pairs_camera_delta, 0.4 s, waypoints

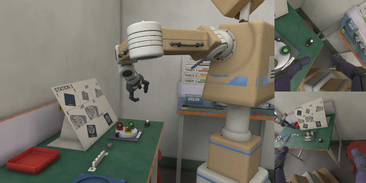R 379 -184 1269, -83 52 -17, -2 28 96, 126, tips 0 -74 146, 0 74 147. L 20 16 971, 27 48 84, 70 -69 17, 38, tips 0 28 146, 0 -27 147. Base. Camera 395, 1 -99 -17

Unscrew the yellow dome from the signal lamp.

R: position x=+1 y=+0 z=+0 rotation rx=+0.0 ry=+0.0 rz=+0.1 | L: position x=+38 y=+56 z=+23 rotation rx=-15.7 ry=+6.8 rz=+10.3 grip=+1 thumb thumb_x=+0 thumb_y=+0 thumb_z=-1 index index_x=+0 index_y=+0 index_z=+0 | base forward=+0 left=+0 turn_left=-0.1
